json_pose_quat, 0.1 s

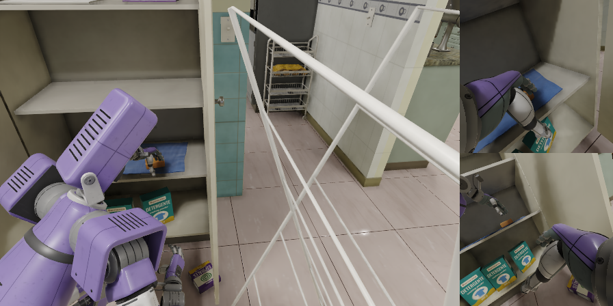R 373 -19 416, 7 91 -41, 98 3 22, 93, tips 15 -7 124, 21 101 125, 4 101 125, -12 102 121. L 625 270 590, 25 -12 -96, -87 -47 -17, 88, tips 15 4 124, 21 -98 126, 4 -98 125, -12 -99 121. Camera -21 -641 1342, 68 51 -54, 60 -80 1
{"right": {"position": [0.373, -0.019, 0.416], "rotation": [0.320, -0.542, -0.641, -0.440], "gripper": 0.093, "thumb": [0.015, -0.007, 0.124], "index": [0.021, 0.101, 0.125], "middle": [0.004, 0.101, 0.125], "ring": [-0.012, 0.102, 0.121]}, "left": {"position": [0.625, 0.270, 0.590], "rotation": [0.014, -0.845, 0.517, -0.138], "gripper": 0.088, "thumb": [0.015, 0.004, 0.124], "index": [0.021, -0.098, 0.126], "middle": [0.004, -0.098, 0.125], "ring": [-0.012, -0.099, 0.121]}}

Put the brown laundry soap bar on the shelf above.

{"right": {"position": [0.373, -0.019, 0.415], "gripper": 0.094, "thumb": [0.014, -0.007, 0.124], "ring": [-0.012, 0.102, 0.122]}, "left": {"position": [0.653, 0.310, 0.595], "rotation": [0.029, -0.866, 0.475, -0.152], "gripper": 0.087, "ring": [-0.012, -0.098, 0.121]}}
